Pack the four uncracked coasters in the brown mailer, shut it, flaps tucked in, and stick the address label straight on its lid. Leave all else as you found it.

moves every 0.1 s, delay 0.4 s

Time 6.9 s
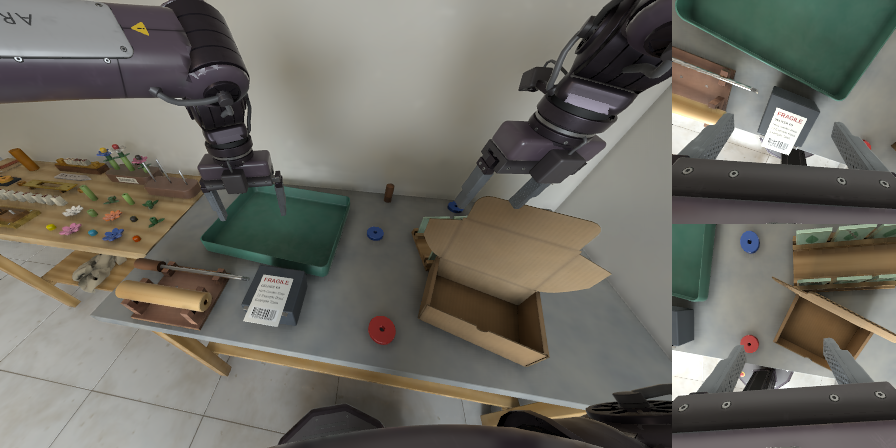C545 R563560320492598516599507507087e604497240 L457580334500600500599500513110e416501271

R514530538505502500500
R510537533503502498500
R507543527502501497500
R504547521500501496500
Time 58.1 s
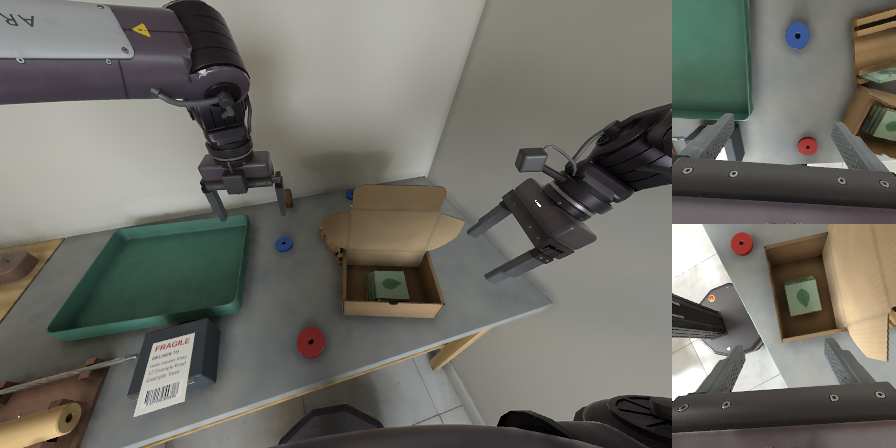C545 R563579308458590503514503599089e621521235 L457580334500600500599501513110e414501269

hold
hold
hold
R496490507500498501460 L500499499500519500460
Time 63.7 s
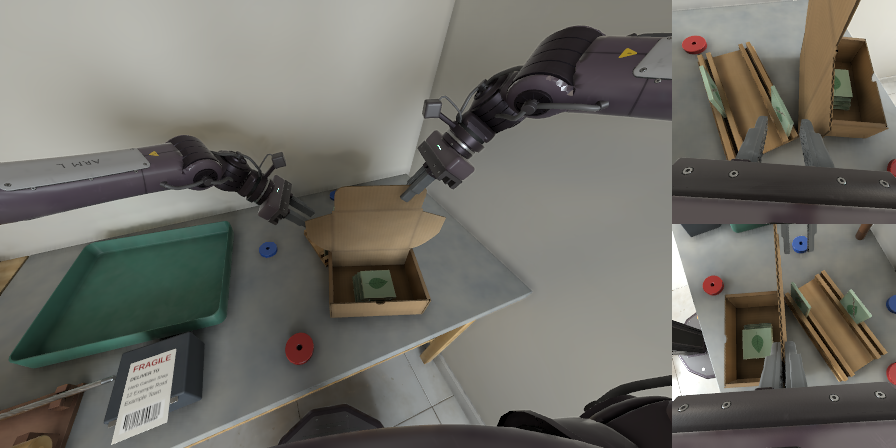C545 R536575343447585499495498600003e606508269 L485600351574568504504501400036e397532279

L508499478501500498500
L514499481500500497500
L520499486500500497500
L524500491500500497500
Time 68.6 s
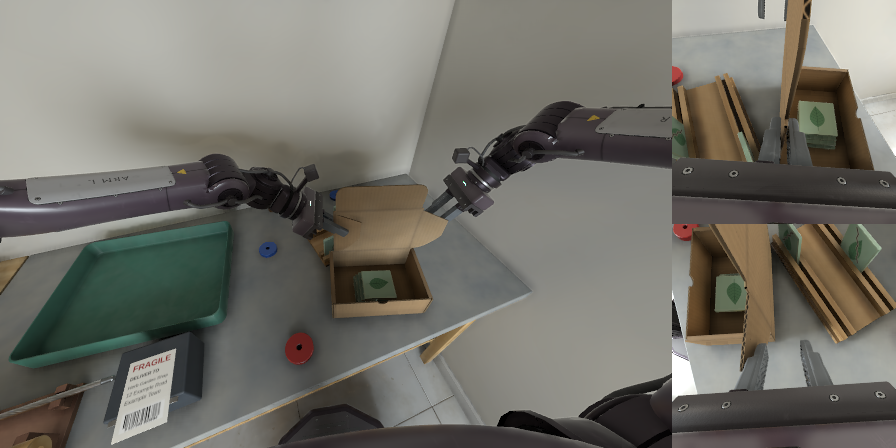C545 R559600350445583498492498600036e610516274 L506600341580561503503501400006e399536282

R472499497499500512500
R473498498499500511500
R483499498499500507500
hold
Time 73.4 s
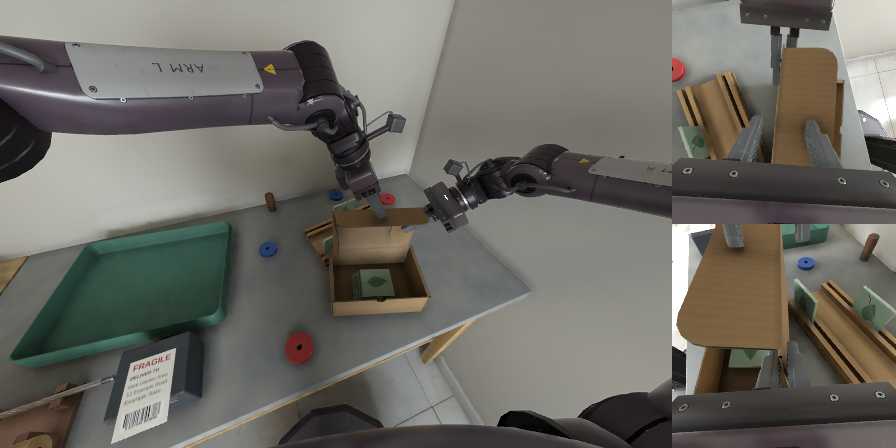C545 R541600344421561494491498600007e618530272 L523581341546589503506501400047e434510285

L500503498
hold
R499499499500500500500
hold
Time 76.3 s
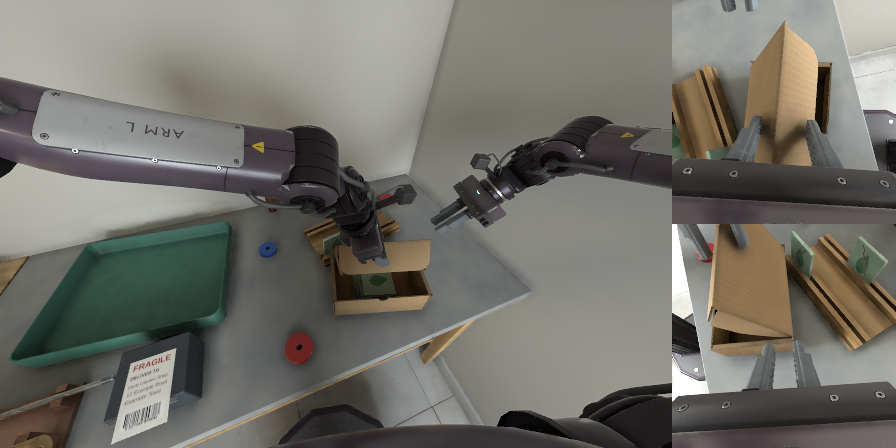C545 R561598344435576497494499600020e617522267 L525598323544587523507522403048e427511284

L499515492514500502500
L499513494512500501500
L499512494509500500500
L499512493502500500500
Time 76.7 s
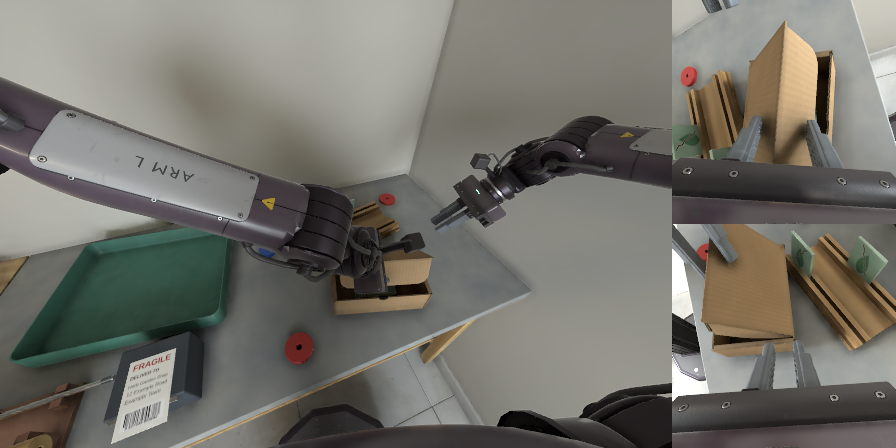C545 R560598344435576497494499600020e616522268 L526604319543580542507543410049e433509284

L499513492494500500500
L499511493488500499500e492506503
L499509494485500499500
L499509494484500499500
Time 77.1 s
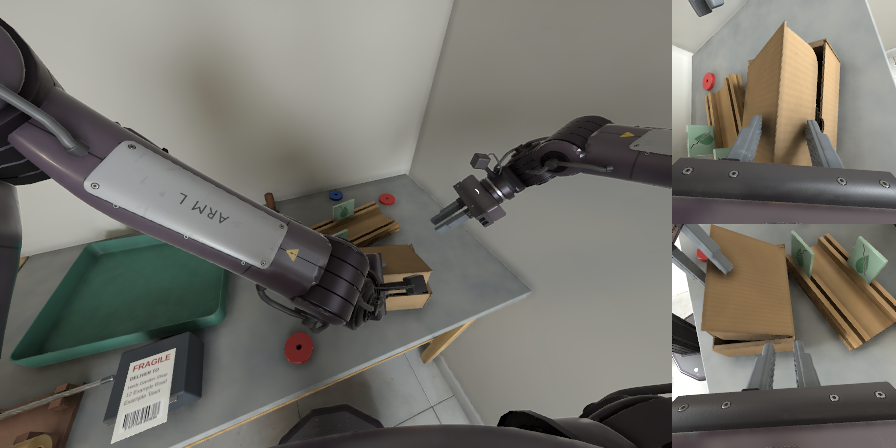C545 R560598344435576497494499600020e616522267 L526611316542570558506562422049e441511286

L500510495484500499500
L500511497489500499500
L500510498
L499509498499500500500
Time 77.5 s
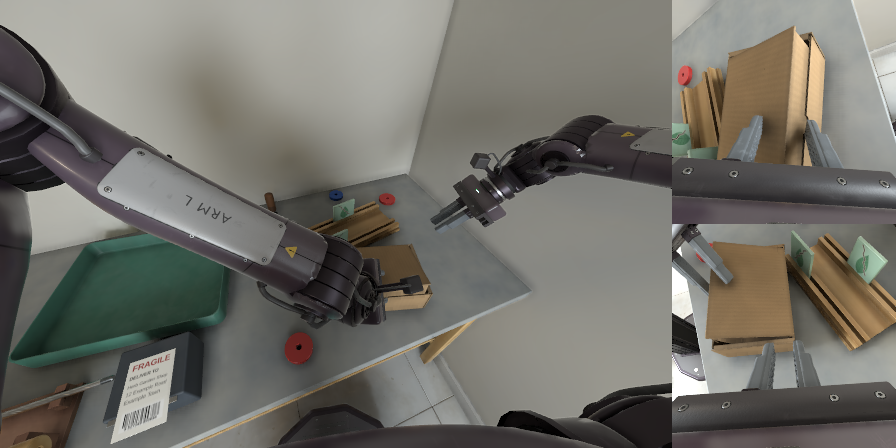C545 R560598344435576497494499600020e616522267 L526616313542577547507549413048e439513287

L499507499
L499504499
L499504499
hold
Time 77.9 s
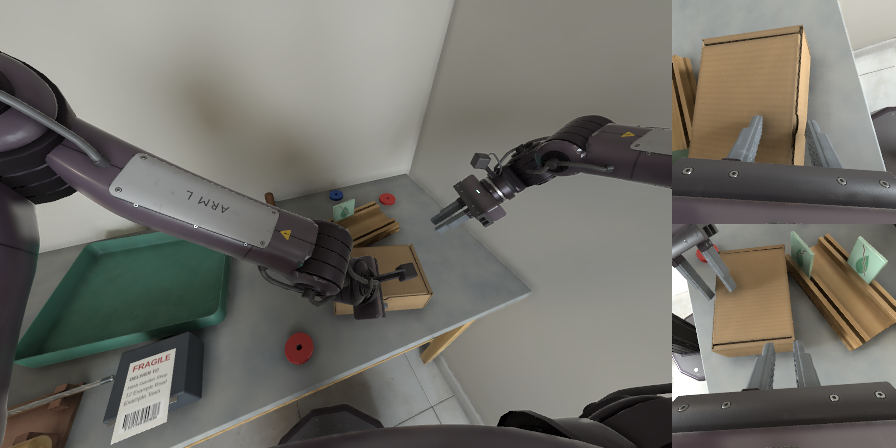C545 R560598344435576497494499600020e617522267 L526621312543583534507535407048e435518289

hold
L499486499e498491495
L498470500e493481488
L491466508505500501500
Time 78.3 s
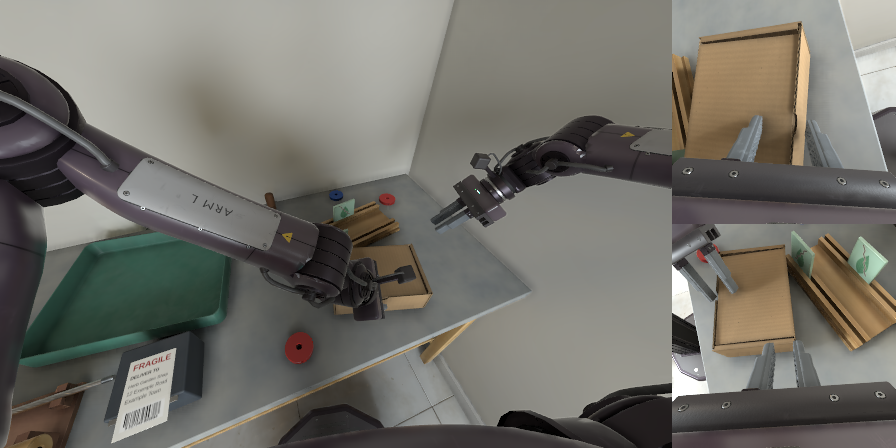C545 R560598344435576497494499600020e617522268 L526622312543583535507535407048e435519290

L482474514510500503500
L476480519513500505500
L473485522515500505500
L473488522516500505500e494489490
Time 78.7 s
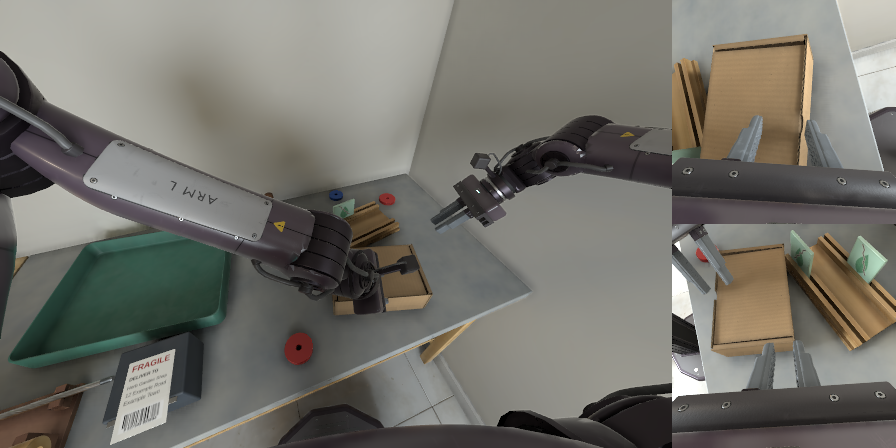C545 R560598344435576497494499600020e616522267 L525614312543583535507536407048e433514287

L472490521516500506500e496490491
L471494520516500506500e495495494
L471498520516500505500e495499498
L474501517514500505500
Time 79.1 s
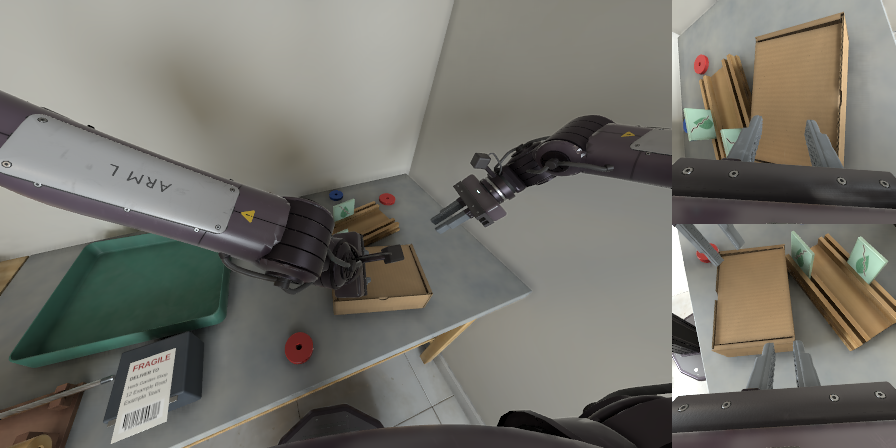C545 R560598344435576497494499600020e616522267 L515606322538577552504554416048e429508282

L478503513511500504500
L487503506507500502500
L496501501
hold
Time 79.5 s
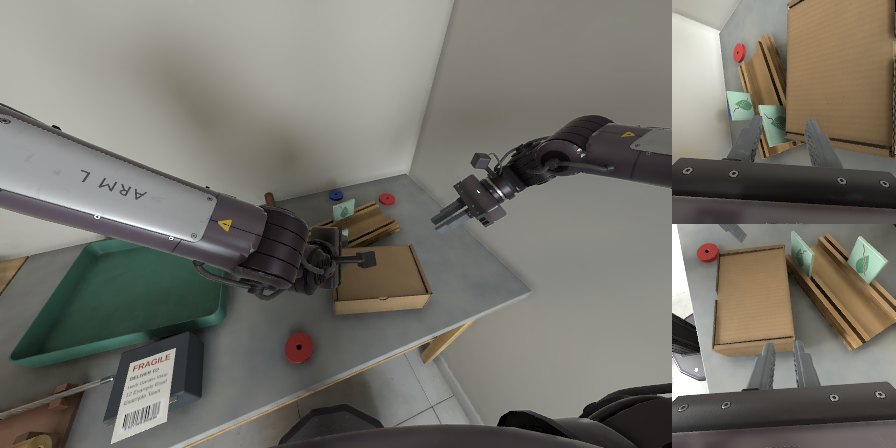C545 R560598344435576497494499600020e617522267 L503604331532565569498573432048e426505279

hold
hold
hold
B498501502
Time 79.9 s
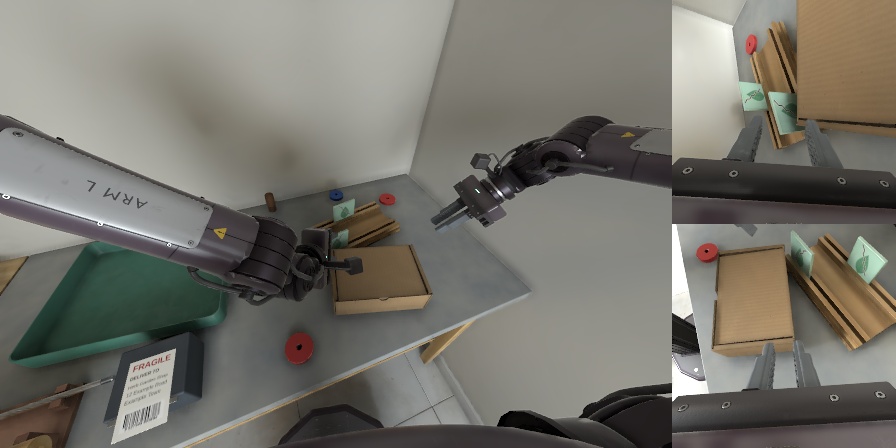C545 R561598344435576497494499600020e617522267 L498605334530560574496578438048e425506279

B491506509
B482511518
B472517527
B463522535
B456526541
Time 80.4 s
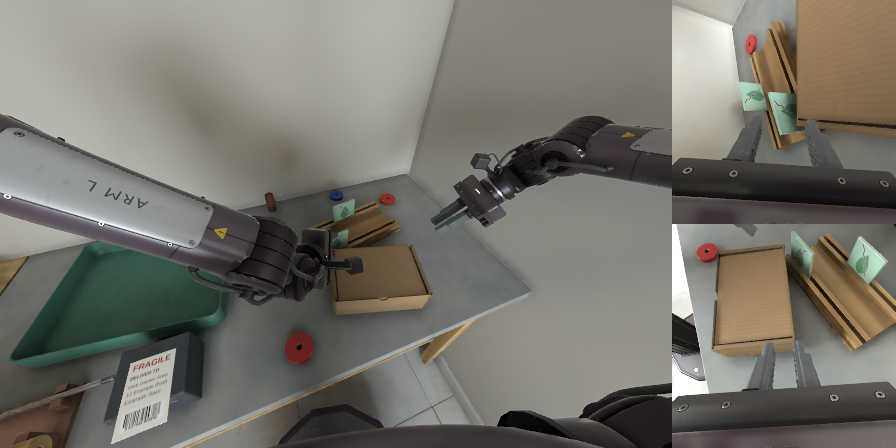C545 R560598344435576497494499600020e616522267 L498605334530560574496578438048e425506279

B451529547
B447530551
B444531553
B444532554
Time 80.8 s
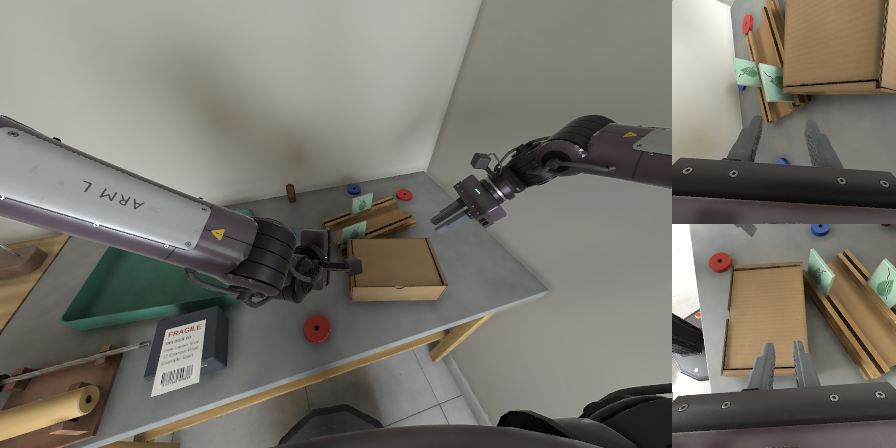C545 R560598343435576497494499600020e616522265 L498605333530561574496578438048e424506278

B445532553
B448530550
B453527545
B459523540
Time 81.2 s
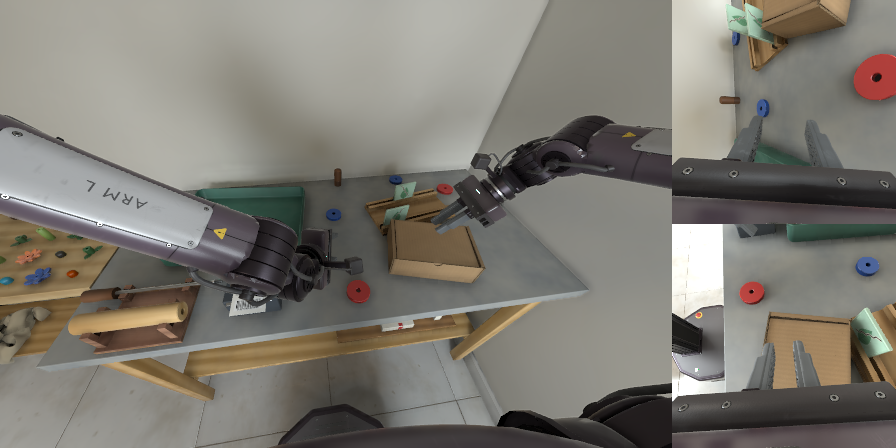C545 R561598344435576497494499600020e617522266 L498605334530560574496578438048e425506279

B466520533
L501500500 B475515525
B484510516
B493504507
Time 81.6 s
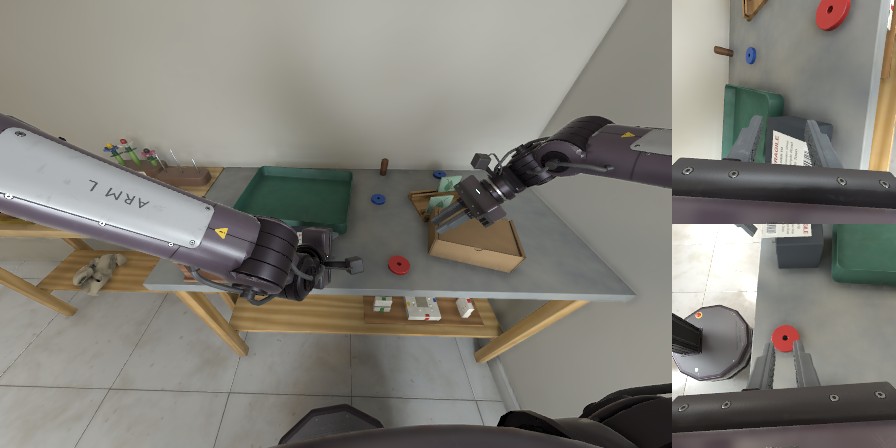C545 R561598344435576497494499600020e618522268 L499605334530560574496578438048e426506280

hold
hold
L502513505505500502484 B500500500
L501523509509501503500
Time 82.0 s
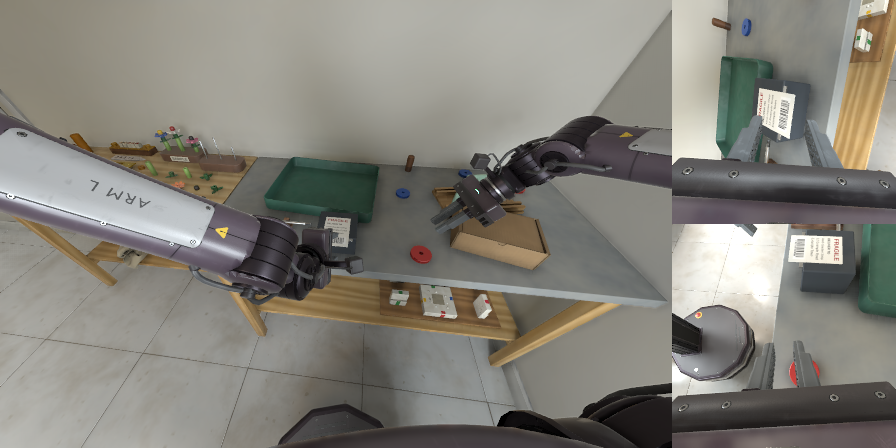C545 R561598345435576497494499600020e617522269 L499605335530560574496578438048e426506281

L500517506507501502500
hold
hold
hold
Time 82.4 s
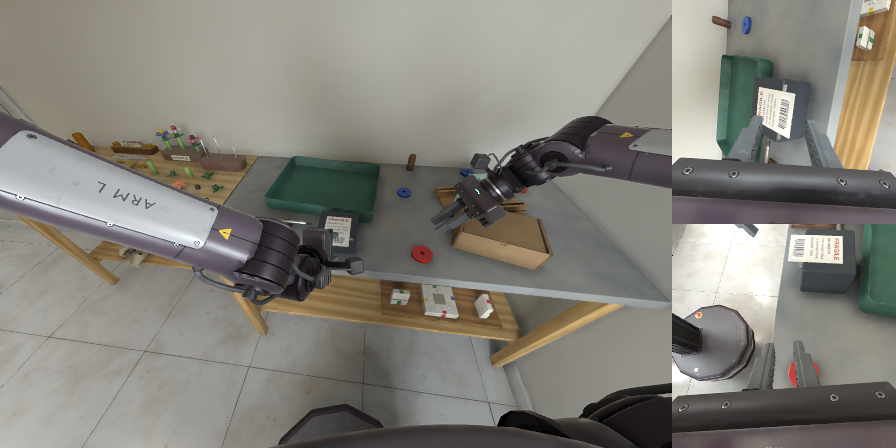C545 R561599344435576497494499600020e616522267 L499608335529559576495580440048e427508281

hold
hold
L498506507e497509505
L497513515e491519510
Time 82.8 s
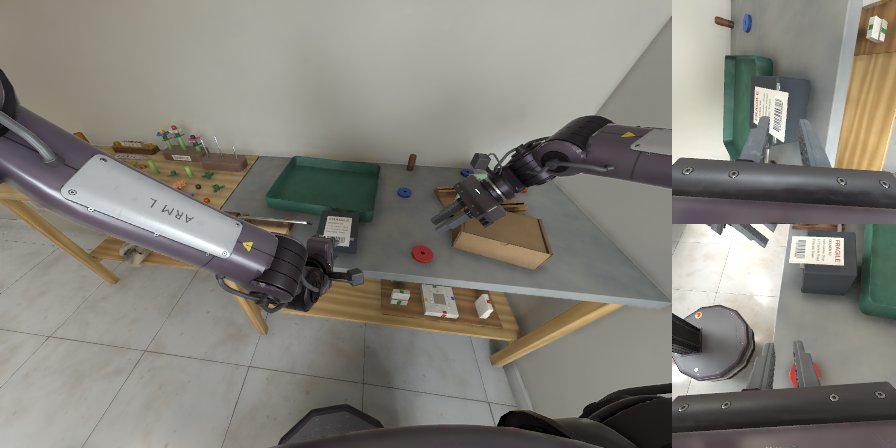C545 R560598344435576497494499600020e617522267 L499612337529555579493583445032e431512285

L498514518e488523511
L500511518e489522509
L502506516e488520507
L502502515e489519506
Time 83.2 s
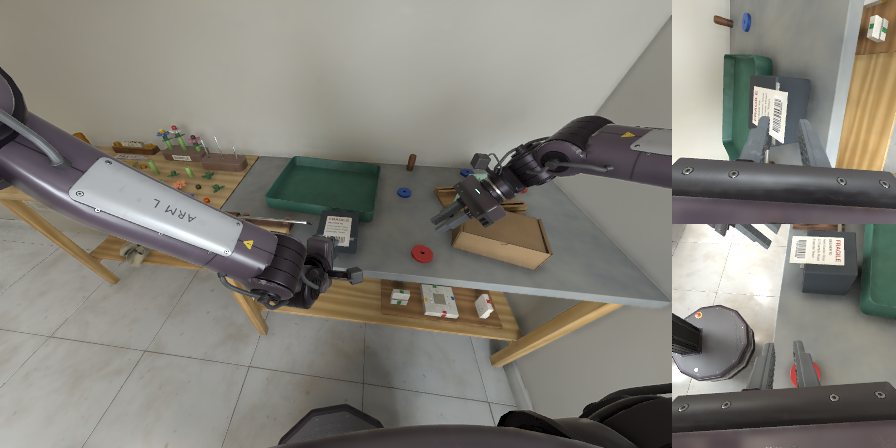C545 R560598344435576497494499600020e616522267 L499614340529555579493583445032e430513286

L501497512e491512503
L500494508e493507501
L500494504
hold
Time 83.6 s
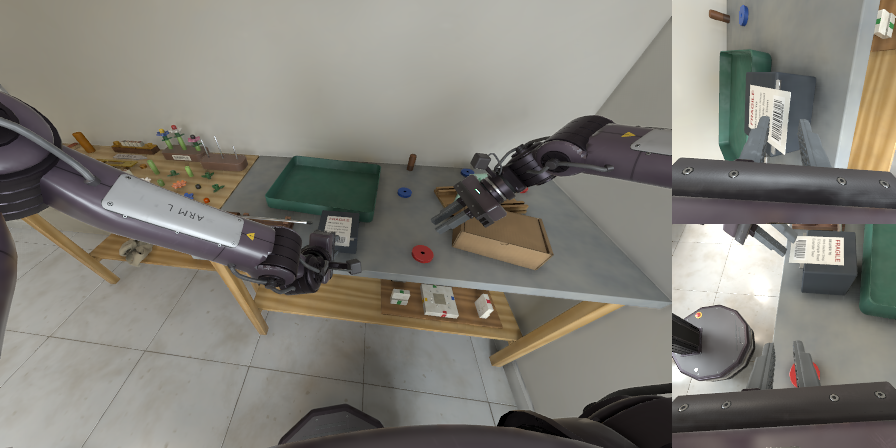C545 R561598344435576497494499600020e617522267 L499619348529555579492583445032e425523290

hold
L499499498500500500468
hold
hold
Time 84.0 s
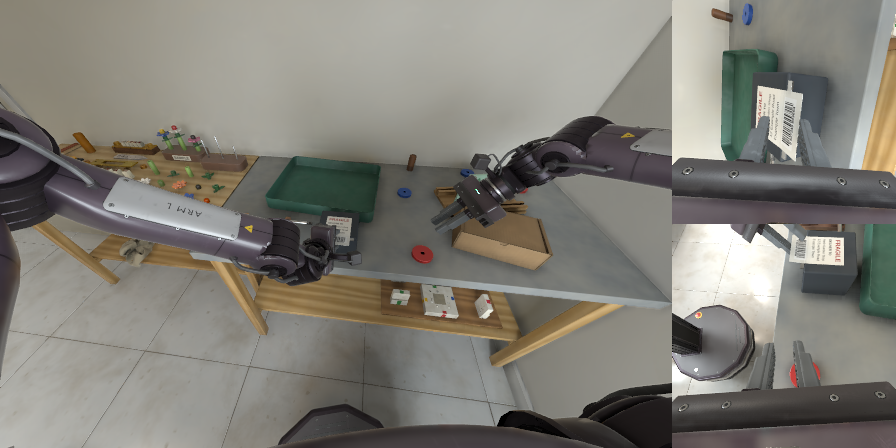C545 R561599344435576497494499600020e617522267 L500617351529555579493583445032e421526290

hold
hold
hold
hold
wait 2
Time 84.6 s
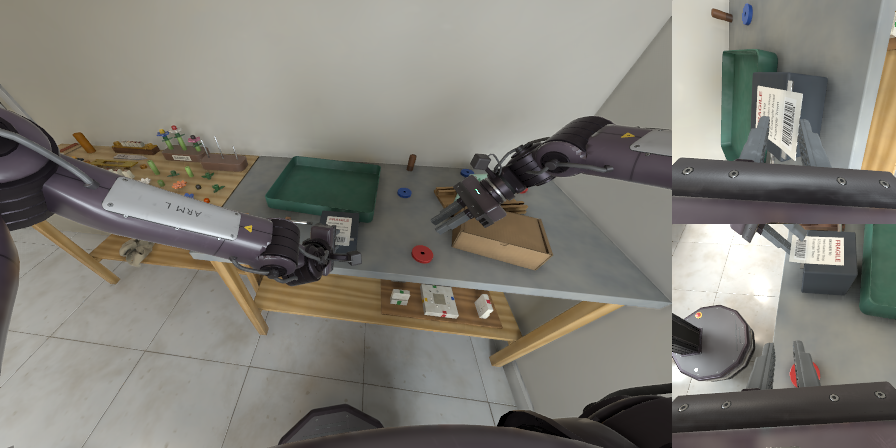C545 R561599344435576497494499600020e617522267 L500617351529555579493583445032e421526290

hold
L500500498
L500495500
L500489502
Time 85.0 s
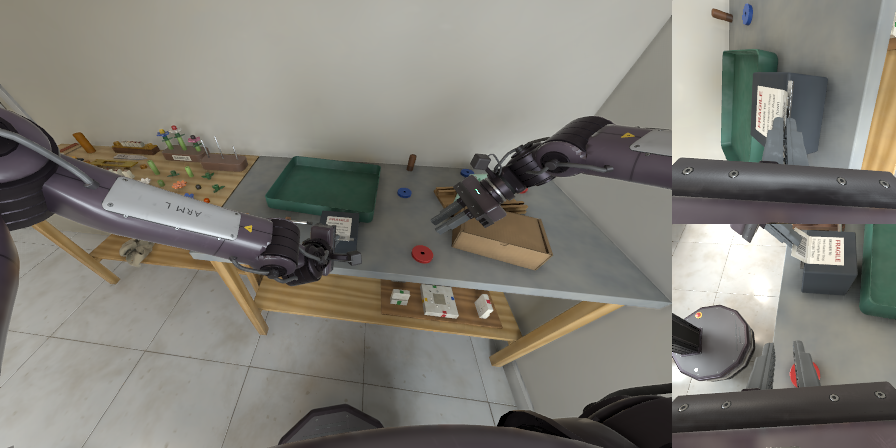C545 R561599344435576497494499600020e617522267 L500617351529555579493583445002e421526290

L500484504
L500483504
L500482503
L500479502e499490494
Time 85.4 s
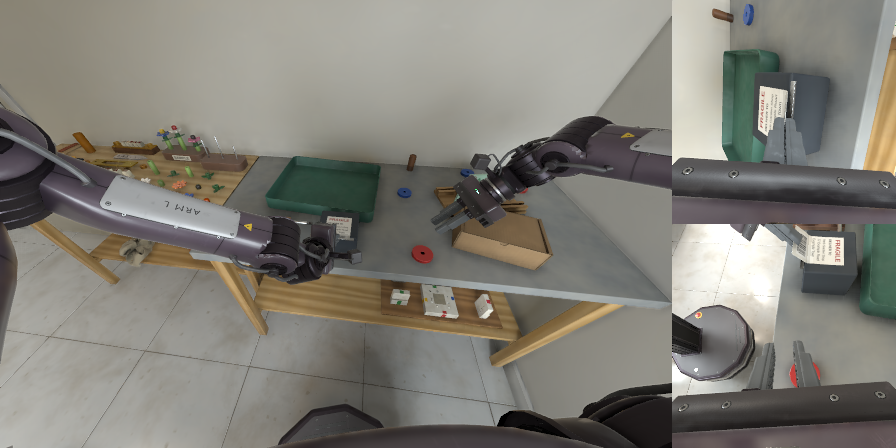C545 R561599344435576497494499600020e617522267 L500616351529555579492583445000e421526290

L499477500e499488493
L499474498e497488492
L499470497e495487491
L499469496e495487490
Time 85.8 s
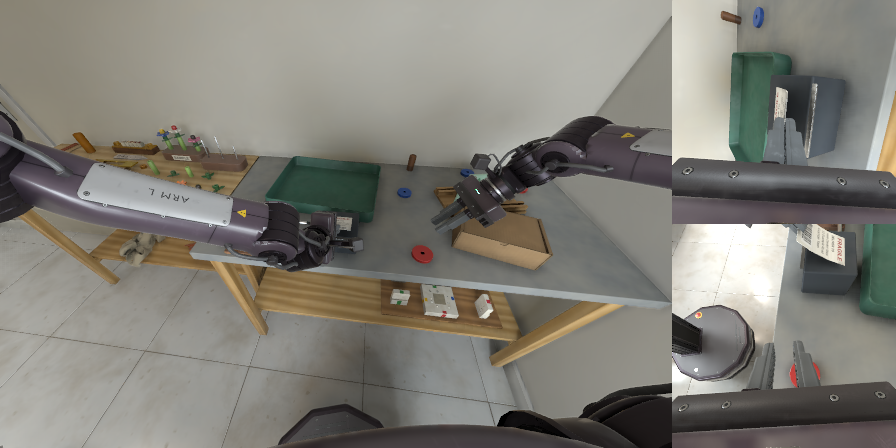C545 R561598344435576497494499600020e617522267 L500608354529555579493583445000e419523288

L499481496e498492494
L498494498
hold
hold
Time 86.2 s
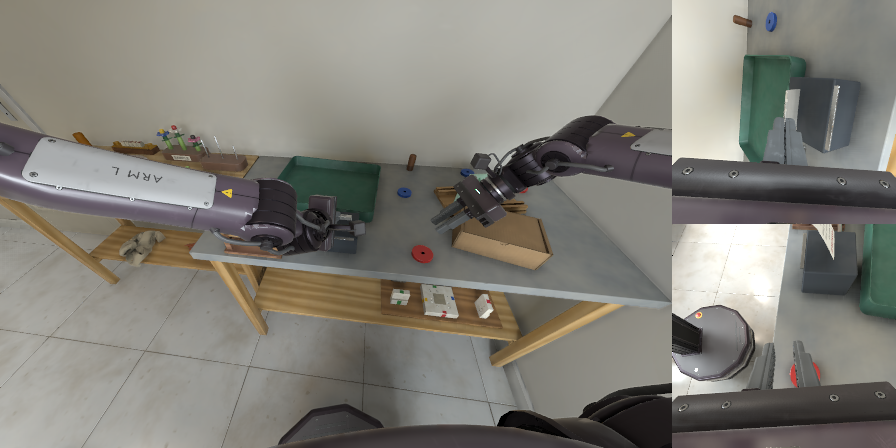C545 R561598344435576497494499600020e617522267 L500596353529555579493583445000e417517284

hold
B503497492
B509490479
B516482463
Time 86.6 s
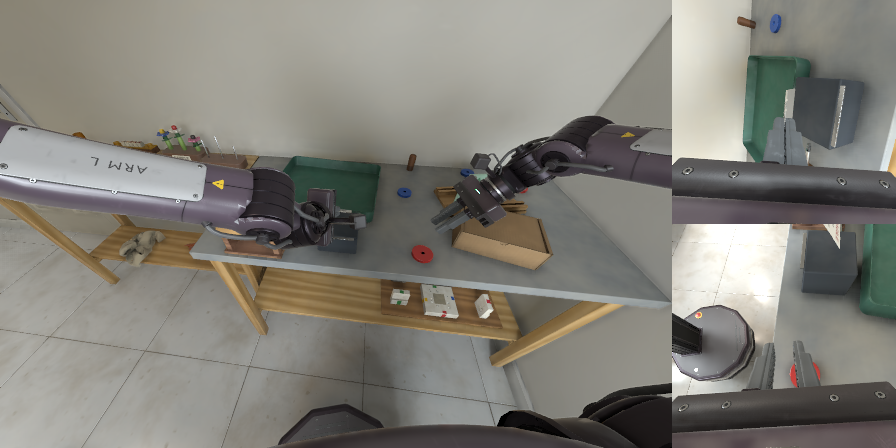C545 R561598344435576497494499600020e617522267 L500593353529555579492583445000e417514282

B521476450
B525471440
R502500499 B527468434
L501498497 B528466430
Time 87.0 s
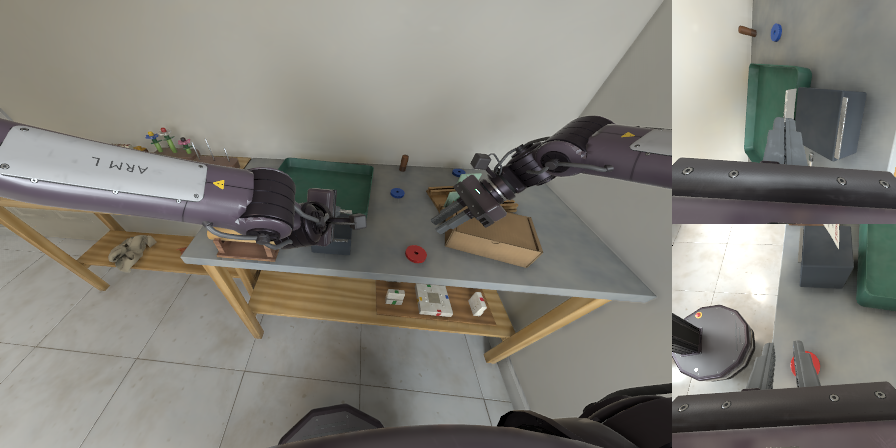C545 R561598344435576497494499600020e617522269 L500593353529554579493583445000e417514281

B528466430
B527468434
B524472442
B520477452
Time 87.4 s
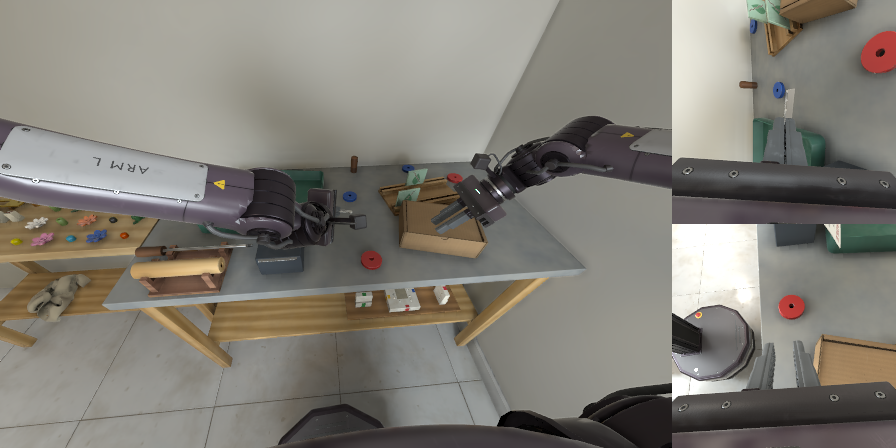C545 R561599344435576497495499600020e614522268 L500593353529555578493583445000e414514277

B514483464
B508490478
hold
hold
